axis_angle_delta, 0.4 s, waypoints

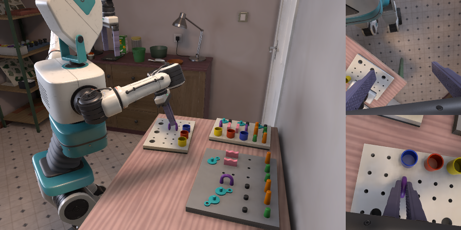R 499 -52 870, 24 -24 -94, -71 -70 0, 11. L 309 209 1214, 0 0 -100, 0 100 0, 128. Camera -212 -1112 1555, 50 74 -45, 83 -56 0

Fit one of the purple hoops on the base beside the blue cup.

right position: -0.1 -0.2 -1.1; rotation: 0.18 0.98 0.07 0.4; gripper: 0.0
left position: 0.0 0.0 0.0; rotation: 0.09 0.06 0.99 0.1
